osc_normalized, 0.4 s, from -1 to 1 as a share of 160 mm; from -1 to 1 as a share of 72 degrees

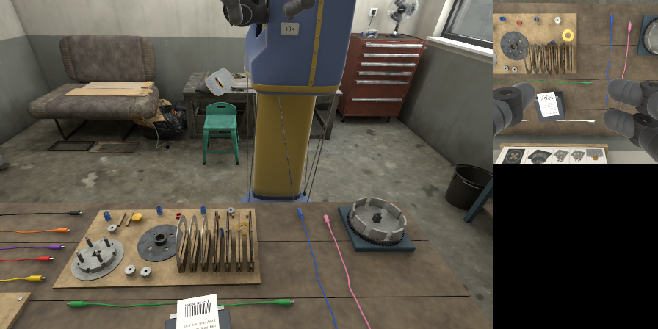R 751 -169 549, 0 0 -100, 1 100 0, 65, tips 0 -51 177, 15 37 165, -15 37 165. Base. Camera 1228 -190 579, -82 -1 -57, -2 100 1

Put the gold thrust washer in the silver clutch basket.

[-0.027, -0.027, -0.384, -0.002, 0.002, -0.008, 0.44, 0.000, 0.092, -0.058, 0.000, -0.040, -0.033, 0.000, -0.040, -0.033, 0.000, 0.000, 0.000]
